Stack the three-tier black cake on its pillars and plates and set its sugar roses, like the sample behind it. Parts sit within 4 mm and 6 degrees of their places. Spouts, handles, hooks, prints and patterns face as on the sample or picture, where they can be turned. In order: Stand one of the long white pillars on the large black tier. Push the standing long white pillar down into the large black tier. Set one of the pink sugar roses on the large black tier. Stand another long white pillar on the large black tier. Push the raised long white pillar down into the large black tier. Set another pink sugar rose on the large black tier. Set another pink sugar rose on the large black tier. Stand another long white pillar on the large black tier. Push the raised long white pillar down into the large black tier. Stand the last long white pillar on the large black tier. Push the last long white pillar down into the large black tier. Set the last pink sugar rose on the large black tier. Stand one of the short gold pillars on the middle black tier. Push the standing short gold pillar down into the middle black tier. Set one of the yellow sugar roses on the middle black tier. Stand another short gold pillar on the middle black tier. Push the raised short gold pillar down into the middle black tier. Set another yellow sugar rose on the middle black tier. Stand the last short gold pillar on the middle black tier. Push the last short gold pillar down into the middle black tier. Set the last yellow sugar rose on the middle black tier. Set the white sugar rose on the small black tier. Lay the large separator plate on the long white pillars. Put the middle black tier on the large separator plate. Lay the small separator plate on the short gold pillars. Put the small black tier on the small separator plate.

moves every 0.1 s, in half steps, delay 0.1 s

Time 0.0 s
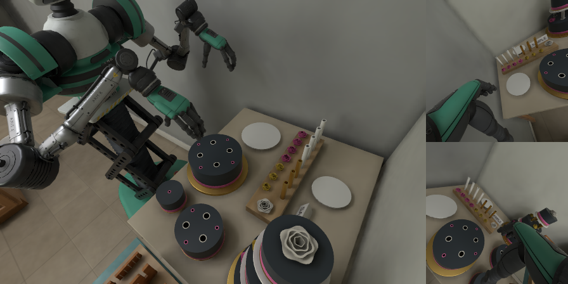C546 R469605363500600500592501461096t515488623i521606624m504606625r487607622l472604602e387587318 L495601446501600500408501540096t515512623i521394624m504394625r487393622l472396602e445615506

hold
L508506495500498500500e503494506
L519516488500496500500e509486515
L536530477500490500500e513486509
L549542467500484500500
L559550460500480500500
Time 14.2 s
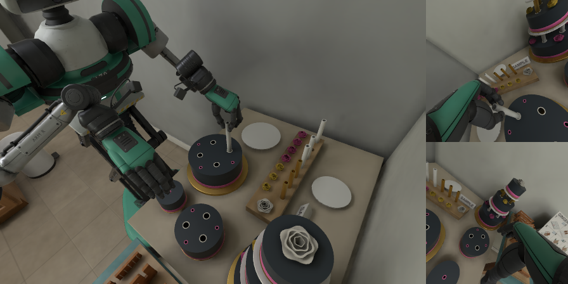C546 R454605322500600501579501438096t515488623i521606624m504606625r487607622l472604602e363586301 L501617375502600500408502539010t515468625i524443626m506441626r490457556l478458551e468617455

L504456498t500505500i500493500m500494500r500501501l500501501e522484480
L512464495500500502500t500505500i500491500m500493500r500501502
L521480492500500504500t500503500r500502506l501502505
L527490489r500501504l501501504
L519498492500500502500r500501507l501502504
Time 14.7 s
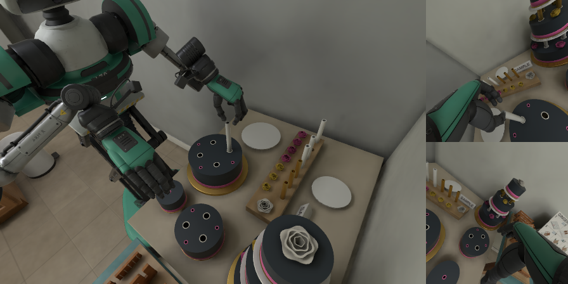C546 R454605322500600501579501438096t515488623i521606624m504606625r487607622l472604602e363587301 L504609373501600500408501540024t515473624i524434626m506434625r490459559l478460554e472613450

L508498497r500501505l501501503
hold
Lr500500502l500500502
Lr500500501
Ll500500501
Ll500500501
hold
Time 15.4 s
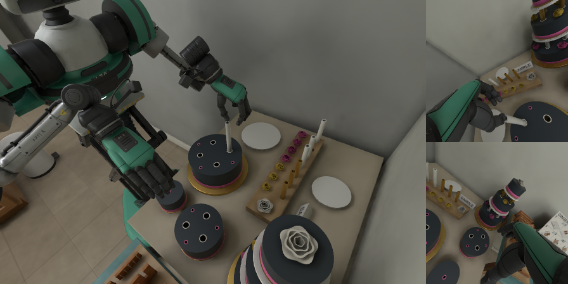C546 R454605322500600501579501438096t515488623i521606624m504606625r487607622l472604602e363587301 L505608373500600500408500540024t515473624i524434626m506433625r490460566l478461559e473613449

L500502500
L500510502
L498520502498498502500
L498528502
L500532502
L502544500
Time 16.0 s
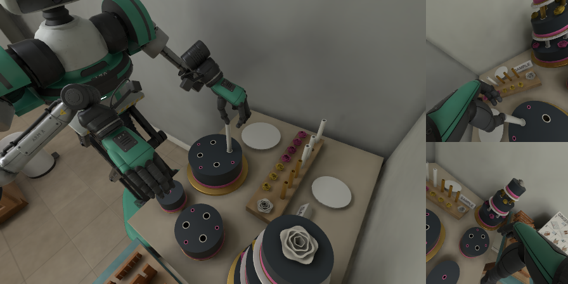C546 R454605322500600501579500438096t515488623i521606624m504606625r487607622l472604602e363587301 L505612373500600499408500539023t514471624i524434626m506433625r490460566l478461559e471614451

L502554498t501502501
L500562500t502503501
L500562502t502504501
L498560502
L498556500t503505501
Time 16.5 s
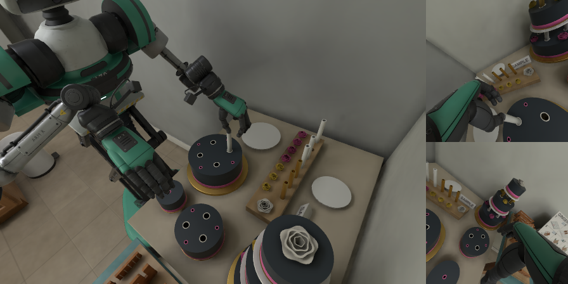C546 R454605322500600501579500438096t515488623i521606624m504606625r487607622l472604602e363587301 L506622373499600499408500539022t513471624i524434626m506433625r490460566l478461559e468617455

L500548500
L500540502
L500526502t503503501
Lt503502501
Lt503502501
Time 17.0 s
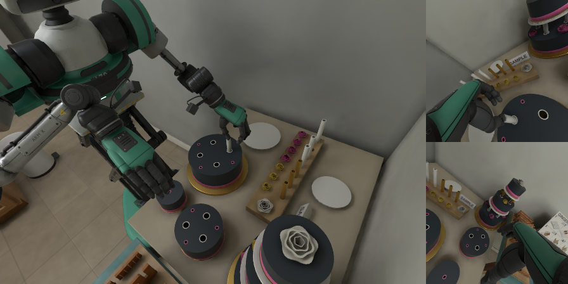C546 R454605322500600501579500438096t515488623i521606624m504606625r487607622l472604602e363587301 L505630373499600500408500539025t515473624i524434626m506433625r490460566l478461559e465619458

hold
L500512500t503502501
L500514500
L500516500t503501501
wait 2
L500514500
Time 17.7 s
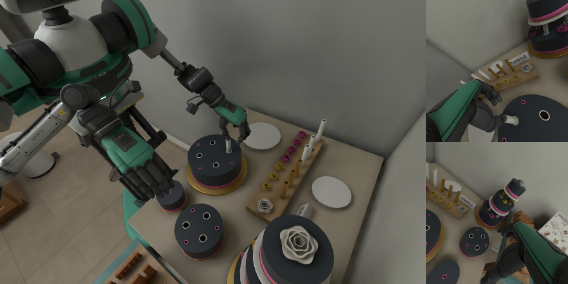C546 R454604322500600500579500438096t515488623i521606624m504606625r487607622l472604602e363587301 L505630373499600500408500539025t515474625i524434626m506433625r490460566l478461559e465619458

L500502500t502507500i500494500m500495500
L504490500t502514500i500489500m500489500
L516484503t501515499
L529484509t499509499
L552502517t498500500
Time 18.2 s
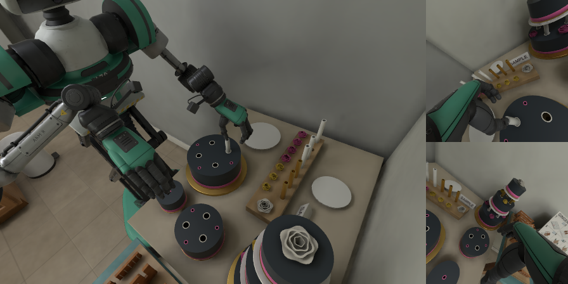C546 R454605322500600501579501438096t515488623i521606624m504606625r487607622l472604602e363587301 L507628373499600500408499539045t518485625i524425626m506424625r490460566l478461559e466618457

L572520523t498497500
L589534528
L593540528t499498500e516484523
L595542529
L595542529
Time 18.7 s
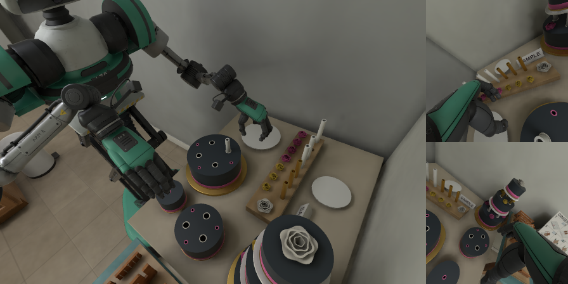C546 R454605322500600501579501438096t515488623i521606624m504606625r487607622l472604602e363587301 L525633378499600500408499539047t515485624i524423626m506422625r490460566l478461559e469615461

L595542529
L595540529
L595542529
L595542527
L591540528
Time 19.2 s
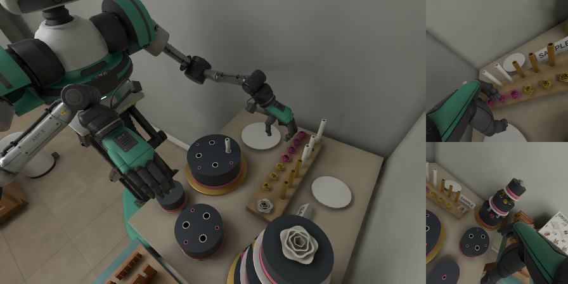C546 R454605322500600501579500438096t515488623i521606624m504606625r487607622l472604602e363586301 L549644385499600500408499539047t515484625i524423626m506422625r490460566l478461559e474611460

L583536524
L564528520
L543518512
L523508506
hold
